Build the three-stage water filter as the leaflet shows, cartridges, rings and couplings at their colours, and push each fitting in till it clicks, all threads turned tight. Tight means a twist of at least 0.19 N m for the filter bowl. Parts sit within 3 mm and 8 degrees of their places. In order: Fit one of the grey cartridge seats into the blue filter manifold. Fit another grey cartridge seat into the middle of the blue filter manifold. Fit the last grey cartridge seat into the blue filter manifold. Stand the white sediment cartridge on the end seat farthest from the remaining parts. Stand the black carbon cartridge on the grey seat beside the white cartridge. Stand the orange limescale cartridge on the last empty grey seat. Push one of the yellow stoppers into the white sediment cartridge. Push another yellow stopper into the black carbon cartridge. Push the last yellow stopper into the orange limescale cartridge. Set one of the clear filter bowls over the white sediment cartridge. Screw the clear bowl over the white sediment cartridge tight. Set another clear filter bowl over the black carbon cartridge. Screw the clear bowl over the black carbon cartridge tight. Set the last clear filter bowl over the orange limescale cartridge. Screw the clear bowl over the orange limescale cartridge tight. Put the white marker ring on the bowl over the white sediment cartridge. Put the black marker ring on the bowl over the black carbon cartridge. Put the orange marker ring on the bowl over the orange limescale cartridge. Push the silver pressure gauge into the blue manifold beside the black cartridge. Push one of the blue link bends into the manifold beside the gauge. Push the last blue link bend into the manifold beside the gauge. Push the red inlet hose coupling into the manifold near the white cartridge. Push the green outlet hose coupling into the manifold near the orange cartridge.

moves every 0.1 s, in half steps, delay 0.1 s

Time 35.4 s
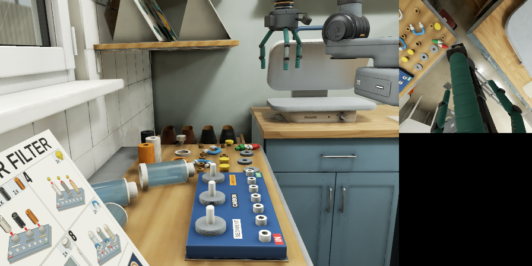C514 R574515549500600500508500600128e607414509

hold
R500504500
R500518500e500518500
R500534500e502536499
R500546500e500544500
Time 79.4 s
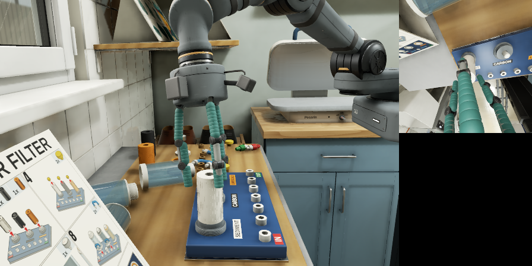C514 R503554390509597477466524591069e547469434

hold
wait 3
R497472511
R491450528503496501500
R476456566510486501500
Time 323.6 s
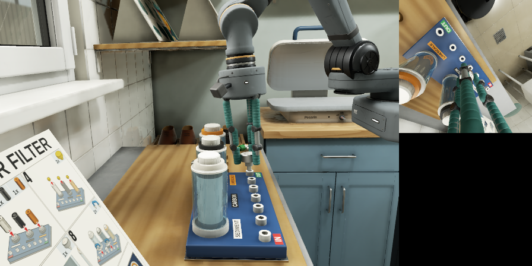C514 R527559425507600493600493503036e563447452

R510536463
R503526486
R500516500
R499508503
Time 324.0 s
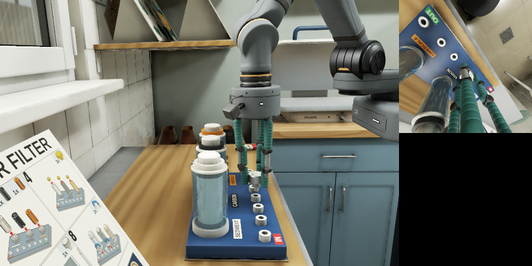C514 R529567418502600497600498503036e563450442

hold
R500500500
hold
hold
R499502498501500502500
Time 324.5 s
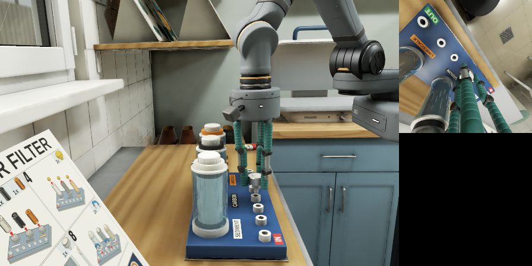C514 R529567419502600497600498503036e562450442

R499504498
R499506498
R500506500
R500508500
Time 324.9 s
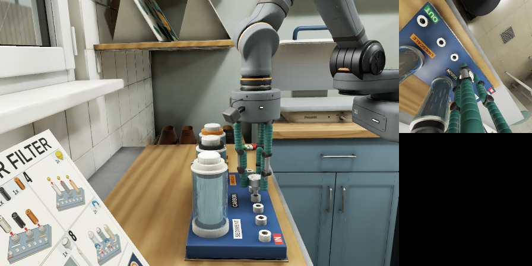C514 R529568418501600498600499503036e562451441

R502508499
R502508499
R500508500
R500506500
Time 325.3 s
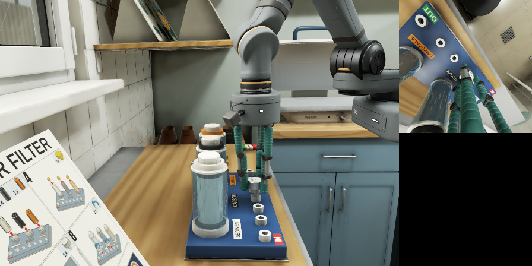C514 R529570418501600498600499503036e561451440

hold
hold
R500500500
R500504500
R500508500
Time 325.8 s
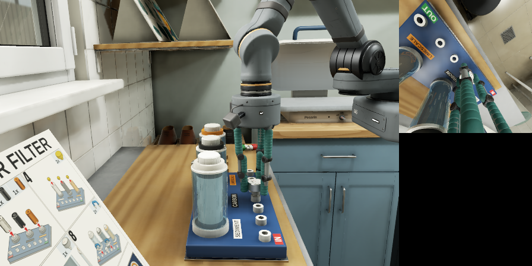C514 R529571418501600498600499503036e561452440

R500510500
R500510500
R500514500
R500518500
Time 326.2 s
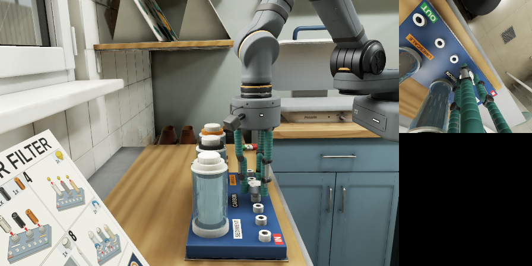C514 R529571418501600498600499503036e560452440

hold
hold
hold
R500514500
R500510500
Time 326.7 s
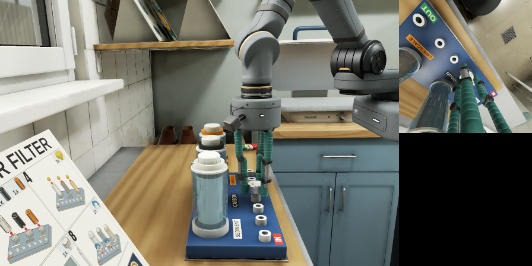C514 R529572418501600498600499502036e560453439

R499506498
R499504498
R500502500
R500500500500500500500
hold
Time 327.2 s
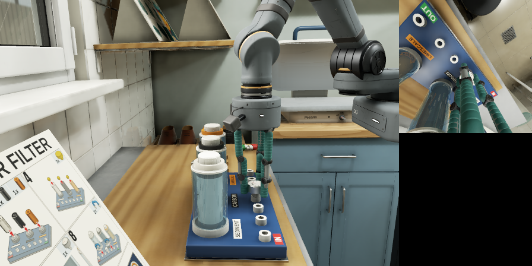C514 R529572418501600498600499502036e561452440

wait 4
R499502498
R499502498500498500518
hold
hold
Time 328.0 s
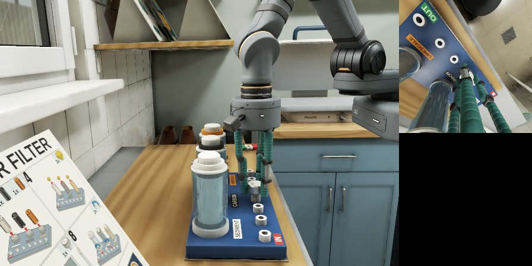C514 R529572418501600498600499503038e560453439

hold
R501500502
hold
hold
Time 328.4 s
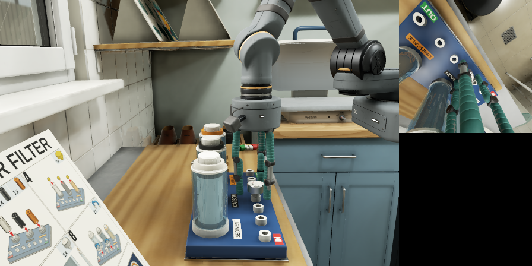C514 R529572418501600498600499503054e560453439

hold
R503470505
R509438515499500503540
R528422542496496509540
R541422564497492514540
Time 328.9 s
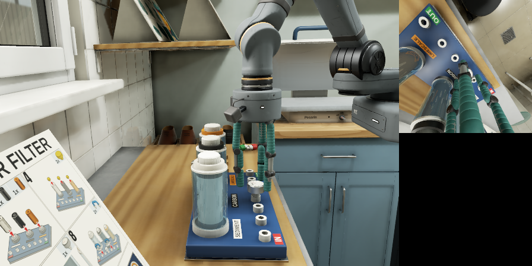C514 R530565420500600498600500503054e565449443

R522426571498490515540
R488432561499488514537
R442440551500486512500
R410446548503484510500
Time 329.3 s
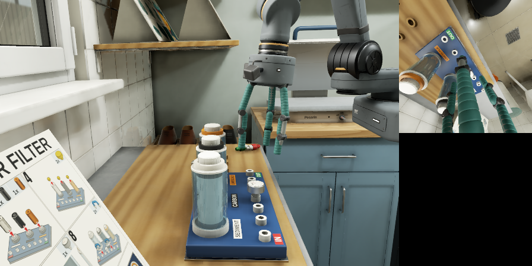C514 R534549433488599495599512510083e582438458

R402460562504486507500
R411478580505490504500
R437498601505494501500
R465512615505498497500
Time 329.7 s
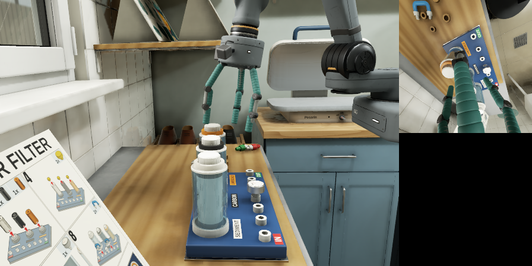C514 R515540446484599495596517521102e576439466

R479526620505506492500
R481540619504512491500
R475558609503514489500
R470574598501516490500
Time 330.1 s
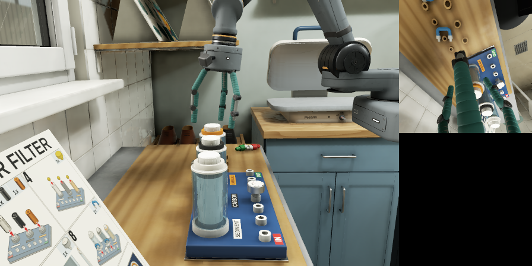C514 R509547474490599499598510517102e564444480

R469586587501518490500
R468588578501518490500
R473582563500516493500
R480568545501512497500
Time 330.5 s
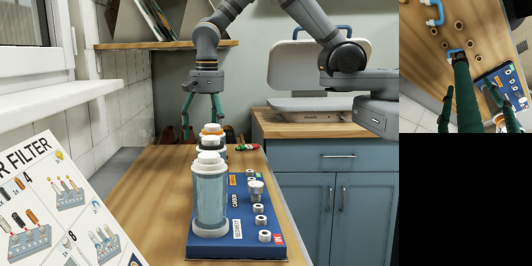C514 R502565492499600499600501505102e547457490

R488548523
R494528506501502502500
R497514499
R499508498
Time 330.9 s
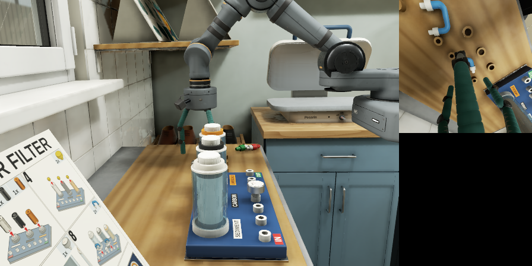C514 R500574497501600499600499501102e543461492

hold
hold
hold
R500520500
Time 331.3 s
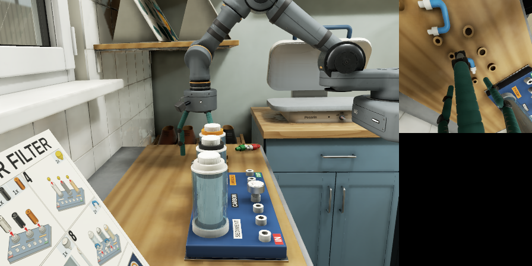C514 R500575497500600500600500501102e543462492

R500540500
R500544500
R500534500
R500518500
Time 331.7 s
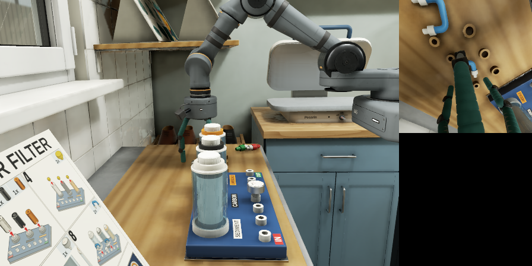C514 R500582497500600499600500500102e540465492

R500506500
hold
R500500500500502500460
R500500500500502500460
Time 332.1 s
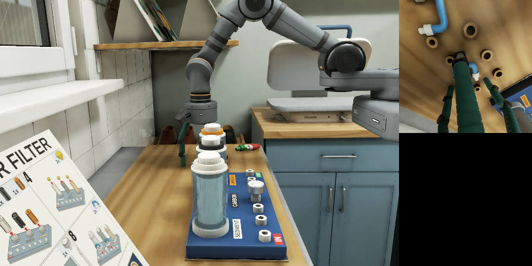C514 R500585497500600500600500501102e539467492

R500500500500500500460
R500500500500500500460
R500500500500500500466
hold
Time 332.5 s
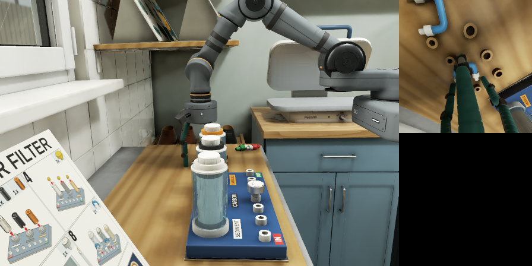C514 R500584497500600500600500500083e539467492

hold
hold
hold
hold
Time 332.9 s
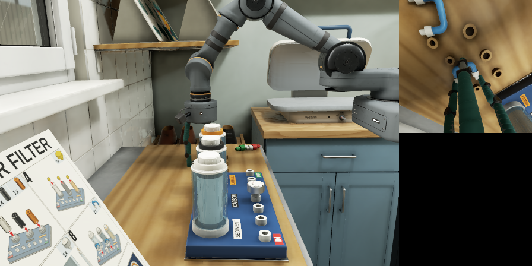C514 R500584497500600500600500500066e539467492

hold
hold
R489480493
R473460483
